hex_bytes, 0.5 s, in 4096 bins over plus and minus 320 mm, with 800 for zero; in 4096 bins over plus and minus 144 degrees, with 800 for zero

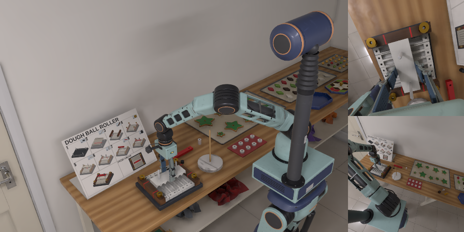R -100 1126 1326, -1 100 0, -59 0 81, 55. Base. Camera 1210, -3 52 85, 100 6 0

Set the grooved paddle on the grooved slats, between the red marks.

7FE8028277FE7F6807B24800800800
